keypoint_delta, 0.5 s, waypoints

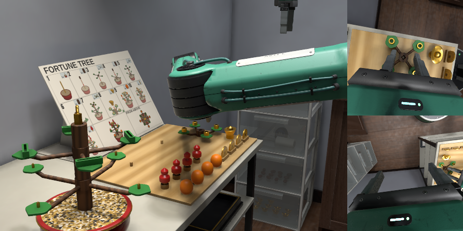R 390 88 1369, 0 100 0, -42 0 -91, 110. L 87 358 1211, 24 87 43, 87 0 -49, 43. Base. Camera 431, 0 28 96, 100 1 0

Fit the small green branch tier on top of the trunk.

R500500500500500500500500500 L499546497499500503499500502 B500500500
